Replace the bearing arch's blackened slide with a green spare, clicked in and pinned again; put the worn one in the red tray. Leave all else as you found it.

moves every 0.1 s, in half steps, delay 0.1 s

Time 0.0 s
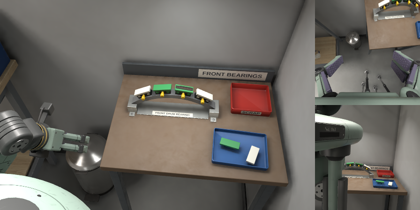C550 R427673368511587548598499478120e368688311

hold
R509502508e499494495
R525506521503500499500e499482486
R545514538508500498500e503474490
R564518554511500497500e506472510
R579522567513502498500e509474540
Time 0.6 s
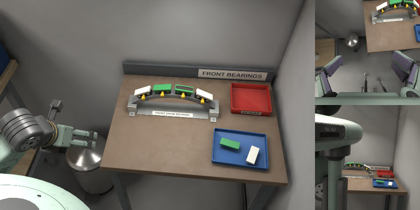C550 R435675376512585552598499478120e369683311

R583524572513502498500e513474556
R585524573514502496500
R585524573514502496500
R583524572514502496500
R585524573516500496500
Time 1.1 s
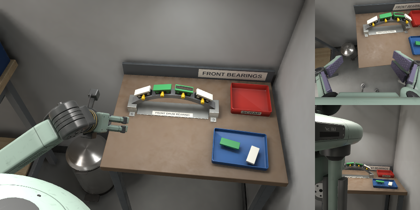C550 R456681394514579560597500477120e374676327

R586524574516500496500
R586524571514502496500
R587524572514502496500
R586524574515502497500
R583524572515502497500
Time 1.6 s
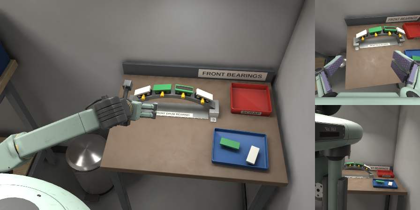C550 R479688413516571569597500477120e385669346

R579522567514502496500
R567518556512502495500
R548512540509502496500
R528506523505500499500
hold
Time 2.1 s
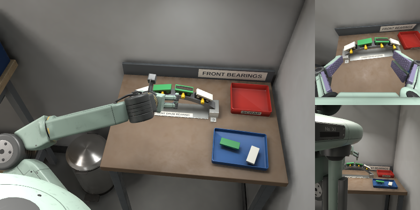C550 R493692426518565574597500476120e395667358

hold
hold
R504504505495500501460
R512510507487498502460
R522518510477498503460
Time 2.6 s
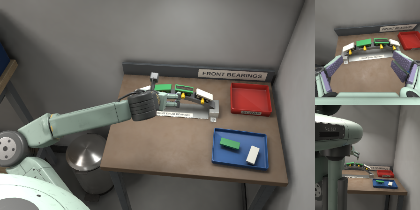C550 R494693427517568572597500477116e397667360

R527522513469496505460
R530524516466496506460
R532524517465496508460
R532526517464494506460
R531526514464494506460
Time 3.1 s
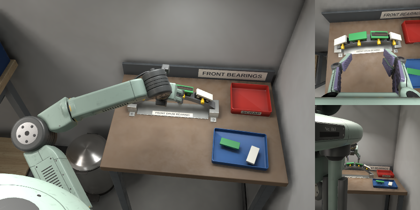C550 R502699431511587549598499481073e412665371

R531524514466496506460
R530524516464496506468
R530524516464494506500
R532526517465494508500
R531524514468496507500
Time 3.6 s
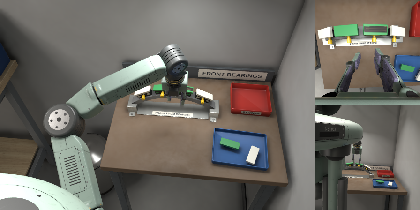C550 R510706434503598519599499486032e431666380

R528522512469496505500
R520516509477496503500
R515510506485498503500
hold
hold
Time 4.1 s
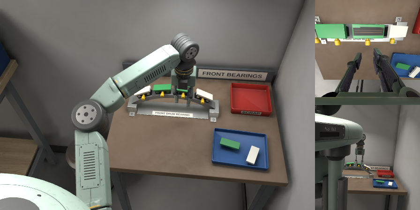C550 R515709437500600500599500488032e444670385

hold
R499510509
R500518516
R501520522
R501512522
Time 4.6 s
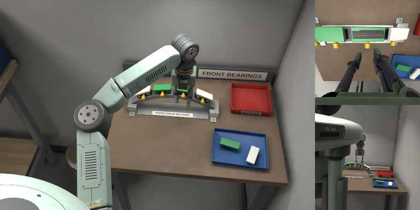C550 R515712439500600500599500488032e445671385

R502506520
R503502515
R502500508
hold
hold
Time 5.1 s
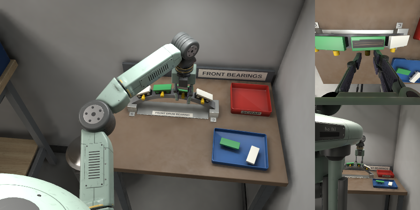C550 R516713442500600500599500488032e448672386

R500500500500500500468
hold
hold
hold
hold
hold
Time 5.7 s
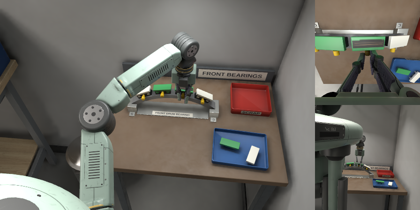C550 R516713442500600500599500488013e448672386

hold
hold
hold
hold
hold
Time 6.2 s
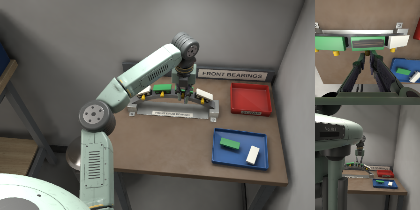C550 R516713442500600500599500488012e448672386

hold
R498500492
R497500485
R496500475
R495498469
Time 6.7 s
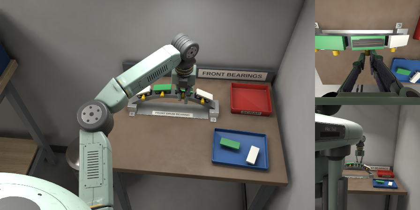C550 R516713441501600501599500488012e446672386

R494498466
R495500469
R497500470
R497500473
R498498483
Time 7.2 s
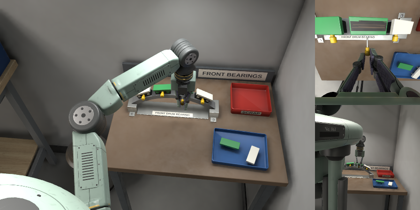C550 R514713433500600500599500488012e440671384

R500500493
hold
hold
R500506496500506500500
R498514492500514500500
R496526486500522500500
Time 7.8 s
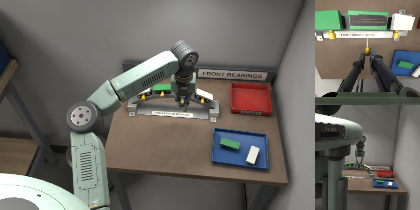C550 R514714431500600500599500485012e439671384

R495534481500530500500
R494538478500534500500
R494540478500536500500
R494538478500536500500
R495540476500536500500
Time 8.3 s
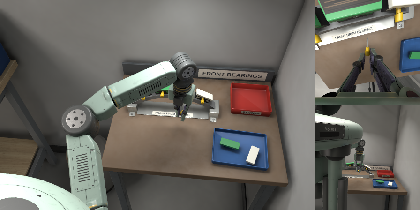C550 R513723426500600500591500458012e434677385

R495540476500536500500
R495540476498536499500
R494538478498532499500
R494536483500528500500
R495534488500520500500e490526501
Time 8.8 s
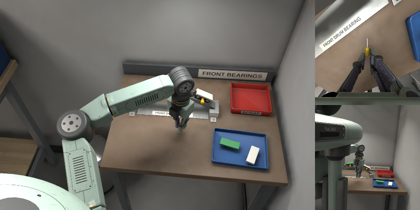C550 R512733421500600500574500432012e429683384

R499528495500510500500
R499524497
R500516500
R500510500500500500500
hold
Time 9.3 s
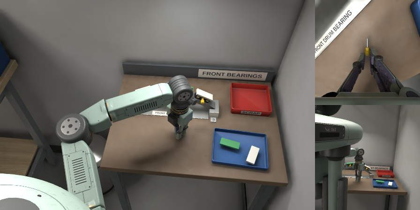C550 R511739419500600500569500427012e428686385

hold
hold
R500500500500500500514
hold
hold
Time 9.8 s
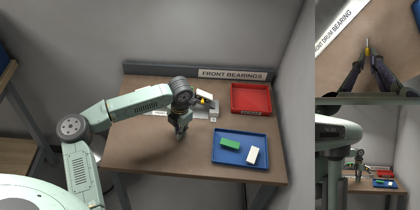C550 R511740419500600500569500427020e428686385

hold
hold
hold
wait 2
R500480500
R500458500500502500500
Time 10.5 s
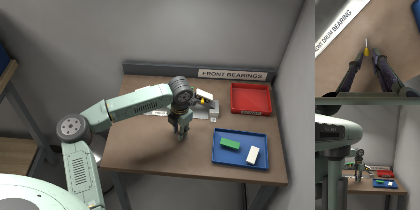C550 R511739419500600500569500427026e428686385

R500438500501510494500
R502426501504518486500
R502424504507524481500
R504428509508528479500
R505440519507528481500
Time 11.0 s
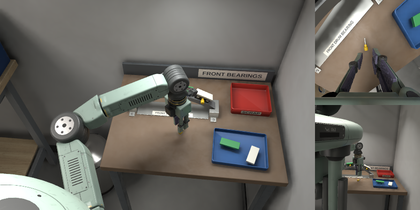C550 R512722420511599503558496418026e424681382

R507448532507528481500
R510454543506528478500
R511454548507530476500
R513458552508530479500
R513462556508528479500
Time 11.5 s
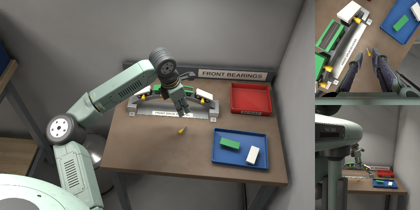C550 R514709429530595503533493406026e424683383

R514464559508528479500
R512464563508528479500
R513464561508530479500
R513468556508528479500
R511482548508526479500
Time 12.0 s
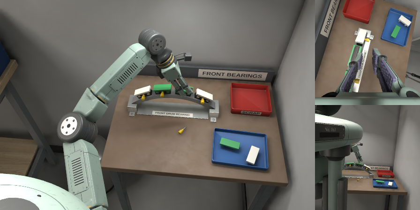C550 R517699445548588498506494400026e434684386

R510496538509524480500
R506512522506518485500
R502516508505512491500
R499512502503506495500
R500504500
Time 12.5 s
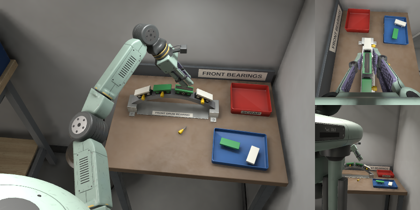C550 R519700452558581493489500401026e437688388

hold
hold
R498514499499500502515
R496530500
R495540501500500500500
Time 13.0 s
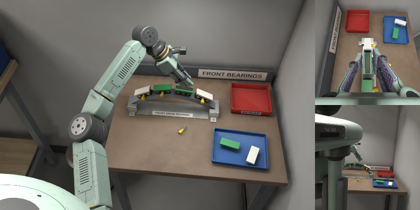C550 R519702452558581493488500401028e436690388

R495538501
R495528501
R496522500
hold
R500504500
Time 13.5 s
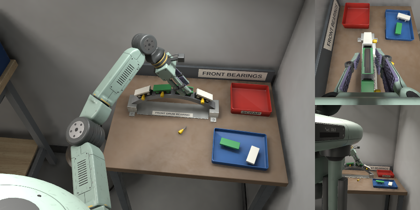C550 R517710452558581493488500401041e434694387

R500500500
hold
R500500500500500500460
hold
hold
hold
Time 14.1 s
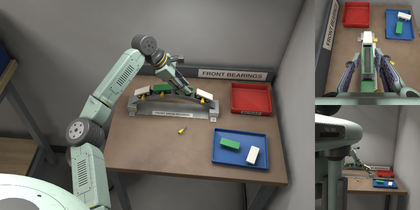C550 R517710452558581493488500401031e434694387

hold
hold
hold
hold
hold
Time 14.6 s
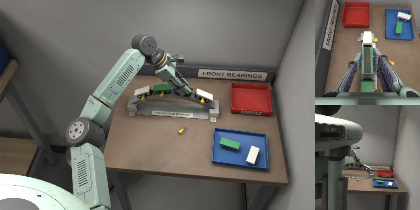C550 R517710452558581493488500401029e434694387

hold
R502490501
R503482499
R504470500
R507458500
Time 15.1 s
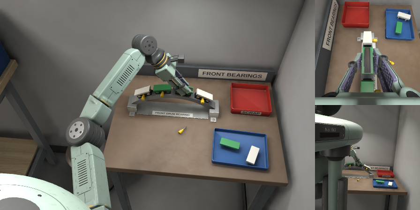C550 R517710452558581493488500401029e434694387

R507444500
R504466500
R503482502
hold
hold
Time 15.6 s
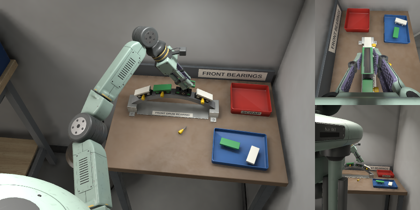C550 R519701452558581493488500401029e437688388

hold
R511488502499494497500
R526478504500488496500
R557492506502484497500
R583520509502482497500
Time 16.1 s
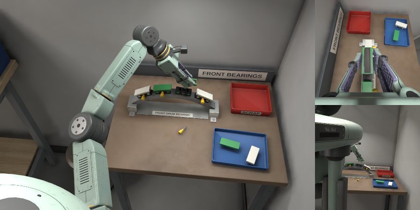C550 R522698452560580497494500400029e439688388

R601538513501480494500
R603542514502478492500
R604542512502478492500
R605544511501478494500
R604544512501478494500
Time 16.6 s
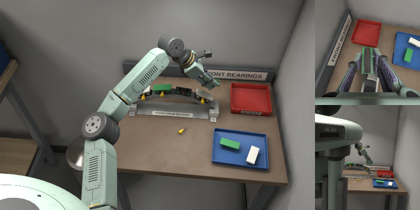C550 R548707455564577508512501401029e451692390

R604544512502478492500
R601542513502480492500
R604542512502478492500
R599540514503478495500
R592536513503480495500
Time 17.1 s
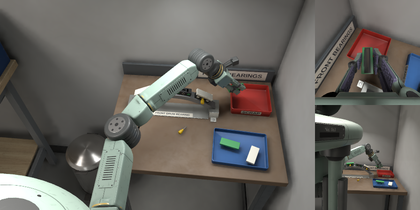C550 R575718458565573521530500405029e469695389

R571530509503486495500
R549522508502490497500
R522510506501494498500
hold
R500500500
